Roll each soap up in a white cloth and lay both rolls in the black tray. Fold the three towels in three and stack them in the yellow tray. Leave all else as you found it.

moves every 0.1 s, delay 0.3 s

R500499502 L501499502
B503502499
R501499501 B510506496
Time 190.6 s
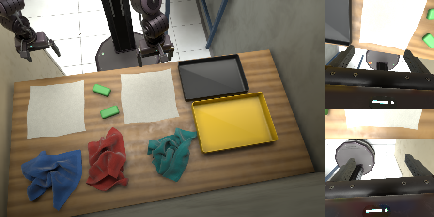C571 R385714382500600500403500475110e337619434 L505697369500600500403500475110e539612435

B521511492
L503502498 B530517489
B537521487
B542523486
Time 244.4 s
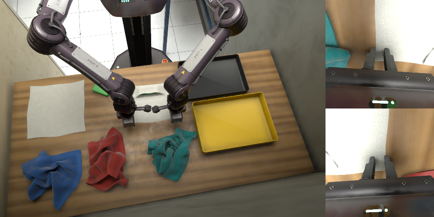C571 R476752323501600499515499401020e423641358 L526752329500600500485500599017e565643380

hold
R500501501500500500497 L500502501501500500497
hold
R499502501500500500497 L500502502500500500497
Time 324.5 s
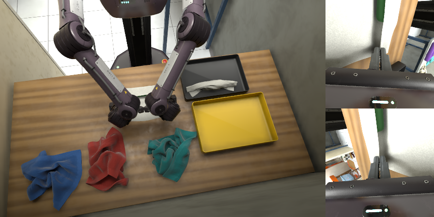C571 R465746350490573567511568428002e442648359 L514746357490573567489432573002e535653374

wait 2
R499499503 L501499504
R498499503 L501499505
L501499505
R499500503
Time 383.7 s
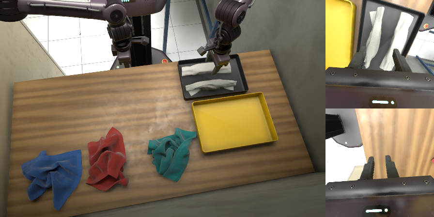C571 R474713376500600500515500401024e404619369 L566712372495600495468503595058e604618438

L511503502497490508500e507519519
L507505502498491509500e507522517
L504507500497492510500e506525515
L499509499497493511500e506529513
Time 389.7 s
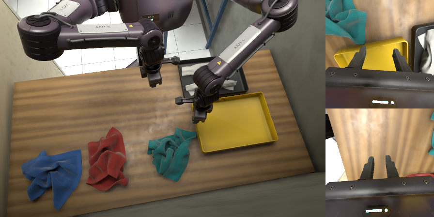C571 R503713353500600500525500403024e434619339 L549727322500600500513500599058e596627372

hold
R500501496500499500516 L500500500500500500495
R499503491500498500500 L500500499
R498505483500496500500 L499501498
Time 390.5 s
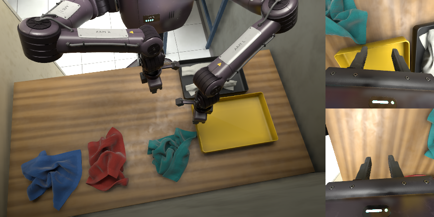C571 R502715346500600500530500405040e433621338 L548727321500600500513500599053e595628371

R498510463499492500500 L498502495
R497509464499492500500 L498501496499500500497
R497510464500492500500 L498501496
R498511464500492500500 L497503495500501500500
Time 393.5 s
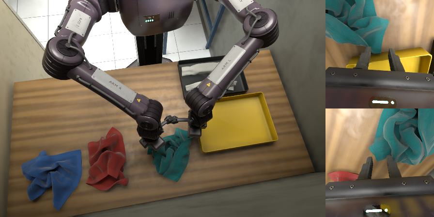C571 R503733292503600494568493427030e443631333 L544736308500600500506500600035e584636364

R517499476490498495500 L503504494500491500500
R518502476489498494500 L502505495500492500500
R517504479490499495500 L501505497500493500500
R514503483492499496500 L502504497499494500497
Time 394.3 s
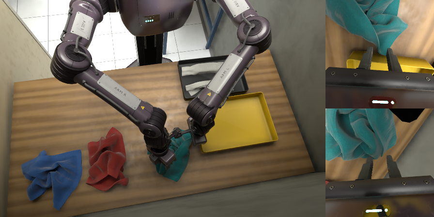C571 R516732269517592465569463437030e448635331 L547740301500600500476500597030e582641362

hold
hold
hold
hold
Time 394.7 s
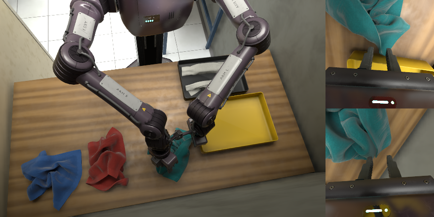C571 R518732267518591463569461439030e449635331 L547740301500600500475500597027e581642362

R499499502499500498506 L500500502
R497500502499499496500 L500502502
R494502502498498493500 L500504502
R493505503498498490500e470514500 L500506501
R492506503497497488500e464521501 L500507501
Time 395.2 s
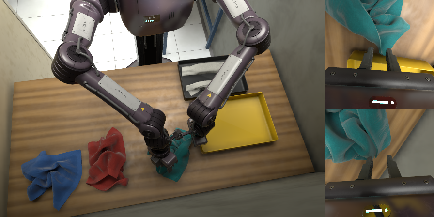C571 R517732268521590462568459440032e446635331 L547741301500600500475500597027e581642362

R492506502496497487500 L500508501
R494505501496498488500 L501509501
R498505501496498490500 L501509502
R501506500496499493500 L501508502
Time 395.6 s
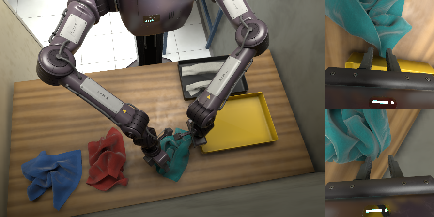C571 R514735268535584460563447444036e435640332 L547743301500600500475500597027e581643361

R503505499497500495500 L502507501
R503503498498500497500 L502505501
R502502499 L501503502
L500501502
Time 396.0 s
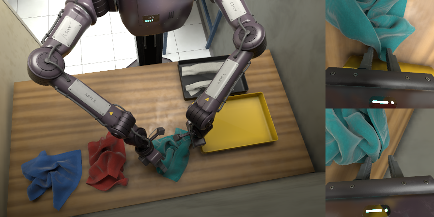C571 R514737268548576455556435449036e425646334 L547748301500600500475500597027e580647361

hold
hold
L501499502500500500473
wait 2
L500499501
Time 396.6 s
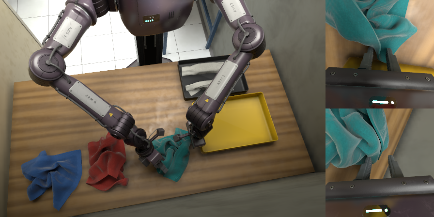C571 R514738267548575455555434449036e425647334 L547749301500600500475500597027e580647361

hold
hold
hold
hold
hold
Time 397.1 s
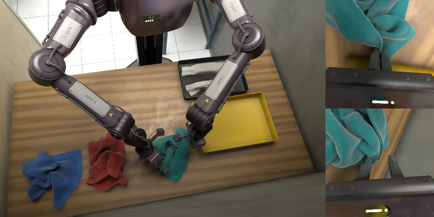C571 R514738267548575455555434449036e425647334 L547749301500600500475500597003e580647361

hold
R501499501
R502499500
R503499499
R505499498
R506499497
R506500497
R505501497
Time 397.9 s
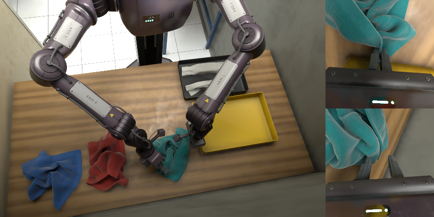C571 R515738266548575455555434449036e426647334 L547749301500600500475500597003e580647361

R505502497
R505503497
R505504498
R504504498499500500500
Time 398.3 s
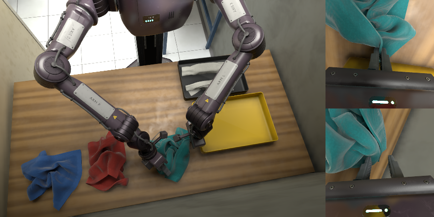C571 R517739264548575455555434449036e429648333 L547749301500600500475500597003e580647361

R504505498
R504505499
R503503499
R502501499
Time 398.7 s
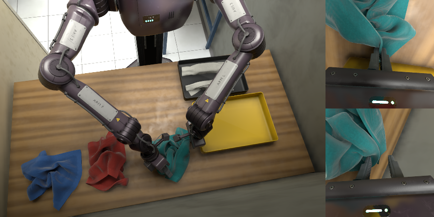C571 R519741262548575454555433450036e432650332 L547749301500600500475500597003e580647361

R501501500
hold
hold
hold
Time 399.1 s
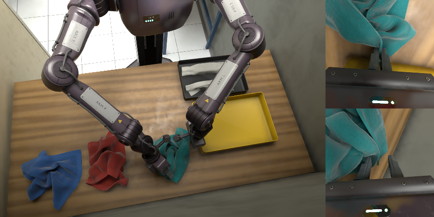C571 R520743262549575454555433450036e433651331 L547749301500600500475500597003e580647361

R500497502
R499495503
R497492504
R495490505
R494487506
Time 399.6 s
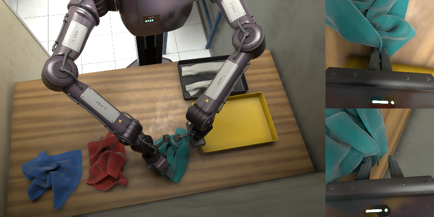C571 R520742262548575454555433450036e433651332 L547749301500600500475500597003e580647361

R494486507
R493485507e494490502
R493485507
R494487507
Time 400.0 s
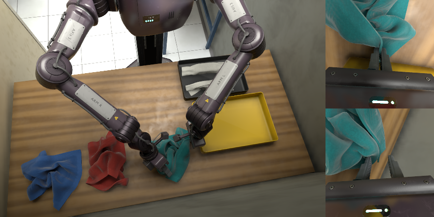C571 R517737264548575454555433450036e428648333 L547749301500600500475500597003e580647361

R496489506
R497491504
R498494503
R499497502
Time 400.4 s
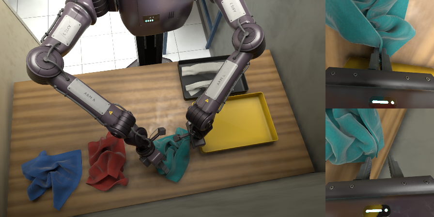C571 R515732267549574454555433450036e424644335 L547749301500600500475500597003e580647361

hold
hold
R498499503501500499514 L500496502499500500500
R494498505503500498500 L500491502e499493500
R489497507506501497500 L499484502498500500500
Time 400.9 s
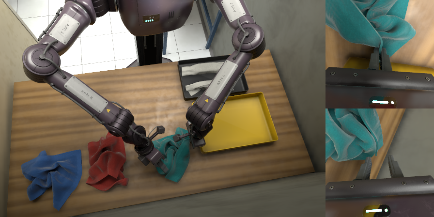C571 R514730267549575454555433450036e423643335 L547749301500600500475500597003e580647361

R484496509508502496500 L498478502497500499500
R480495512510503495500 L498473502497500499500
R478495514512503494500 L498470502497500499500
R477494513513502494500 L496467501496500499500
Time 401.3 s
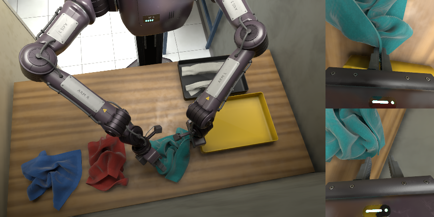C571 R510730269551576459552435445044e417643337 L546744301500600498475502597003e582642362

R478494512513502494500 L496466501495500499500
R481493511513502493500 L495464501494500499500
R483492511514502493500 L493463501493500498500e500478507
R484491510514502493500 L492461500492500498500
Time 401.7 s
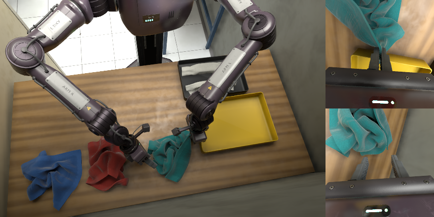C571 R500728274557577470544442431050e408644343 L545730301502600492475508596003e585634364

R486490508514502492500 L490459500491500498500
R486489508515502492500 L490459500491500497500
R487490509515501492500e498500502 L491460500491500497500e494479507
R487490508514501493500 L491459499491500498500e491472511
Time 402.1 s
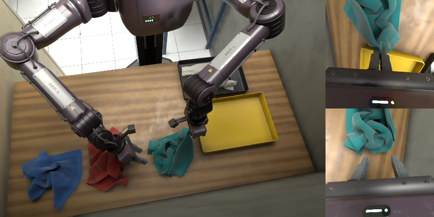C571 R492724279565575484535453419050e402645347 L541714301504598481475520595003e586624368

R488491508514501493500 L491459500491500498500e490472512
R492491508513500493500 L492459501490500497500e492477512
R495493508512500494500 L493458500489500497500e491476514
R498494508511500494500 L494458500489500497500e489473517
